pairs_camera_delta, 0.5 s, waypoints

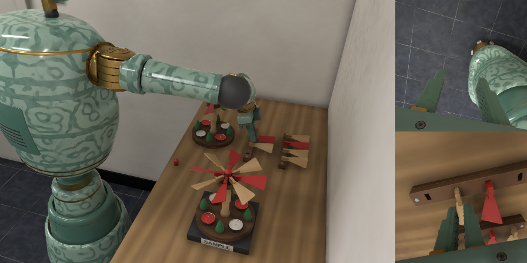R 204 20 1281, 29 82 49, 29 -56 77, 9. L -696 -62 1506, 0 81 59, 97 15 -20, 44. Base. Camera 1631, 0 -81 -59

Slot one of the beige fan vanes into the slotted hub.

R: position x=+3 y=+13 z=+7 rotation rx=+0.0 ry=+0.3 rz=+0.1 grip=+8 | L: position x=+0 y=+0 z=+0 | base forward=+0 left=+0 turn_left=+0.0
